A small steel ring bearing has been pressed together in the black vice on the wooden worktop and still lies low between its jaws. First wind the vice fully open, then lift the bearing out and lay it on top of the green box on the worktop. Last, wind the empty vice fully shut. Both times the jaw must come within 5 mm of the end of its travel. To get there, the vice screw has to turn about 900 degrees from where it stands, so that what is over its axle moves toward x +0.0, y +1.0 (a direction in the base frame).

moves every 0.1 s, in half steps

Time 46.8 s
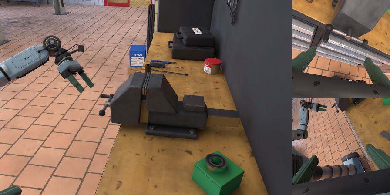C531 R462545291495564576589537474110e427558206 L447614460565569468490466406110e360597427

L468480459
L485492478
hold
L500500500
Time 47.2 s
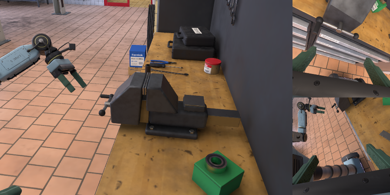C531 R462545291495564576589537474110e427558206 L442611455565569468489466407110e355598424

hold
hold
hold
hold
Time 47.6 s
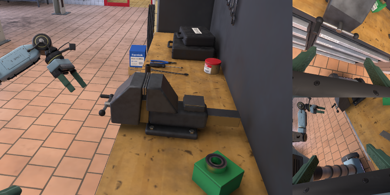C531 R462545291495564576589537474110e427558206 L442611455565569467489466407110e355598424

hold
hold
hold
hold
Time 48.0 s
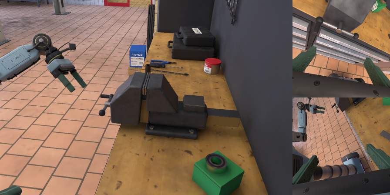C531 R462545291495564576589537474110e427558206 L442611455565569467489466407110e355598424

done
